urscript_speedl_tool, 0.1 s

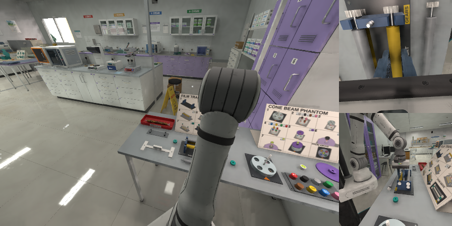R 232 573 462, 0 100 1, -28 1 -96, 19. Base. Camera 638, 0 55 83, 100 0 0

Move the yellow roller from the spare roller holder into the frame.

speedl(in_tool([-0.002, 0.000, 0.023, 0.00, 0.00, 0.00]), a=5)
rq_move(232)
set_base([0.000, 0.000, 0.00])
